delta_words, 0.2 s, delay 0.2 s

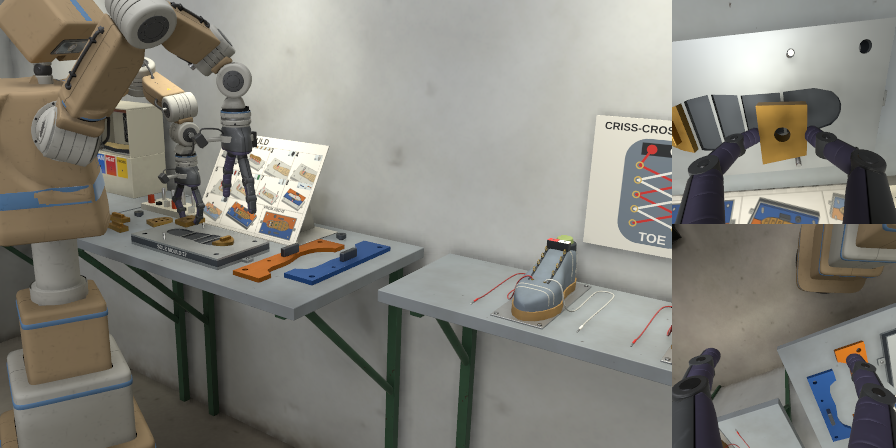R -196 338 1361, 0 100 0, -47 0 88, 126, tips 0 -74 146, 0 74 147. L -405 515 1854, 0 100 1, -75 -1 66, 42, tips 0 29 146, 0 -30 147. Base. Camera 593, 0 28 96, 100 0 0

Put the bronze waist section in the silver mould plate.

R right 0 tipaway 0 L right 16 down 11 near 23 ccw 3 close 15t500477492i500533488 B500500500
